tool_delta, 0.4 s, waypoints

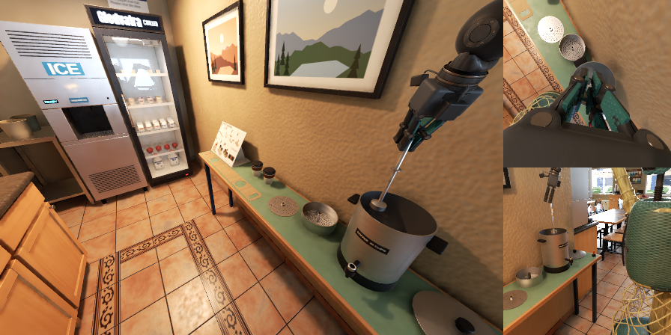R 409 157 421, 6 94 34, 98 1 -21, 8. Base. Camera 1454, 0 50 87, 100 0 0

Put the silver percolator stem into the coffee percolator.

R446551646493500518492 B500500500
